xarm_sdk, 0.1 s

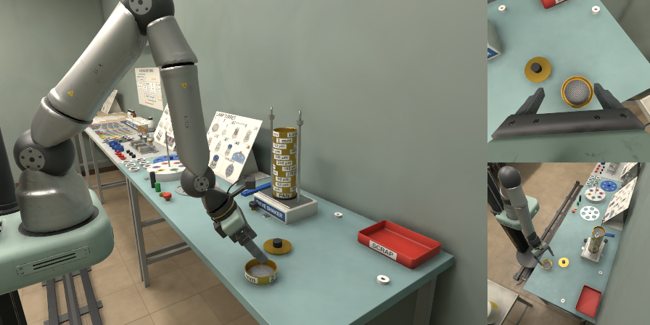R 431 -235 75, 53 -20 -82, -37 -93 -1, 98. Base. Camera 44 -810 500, 51 81 -29, 84 -54 -3
arm.set_servo_cartesian([431.3, -235.3, 75.5, -179.6, -34.9, -21.7])
arm.set_gripper_position(759)
base.move(0.0, 0.0, 0.0)

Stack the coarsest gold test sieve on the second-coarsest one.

arm.set_servo_cartesian([419.8, -246.7, 64.6, -179.9, -34.8, -22.5])
